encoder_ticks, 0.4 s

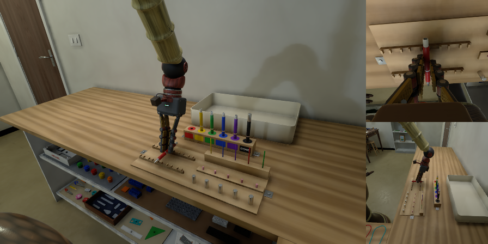R joints -4 52 17 73 5 55 12, 640 59 44, -30 5 -95, -21 -98 1, 11. Torso joints 293. Base. Camera 100 -235 436, 83 35 -44, 36 -93 -7
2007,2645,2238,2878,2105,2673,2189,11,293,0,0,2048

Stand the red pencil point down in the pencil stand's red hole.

1958,2533,2269,2963,1932,2532,2491,0,293,0,0,2048
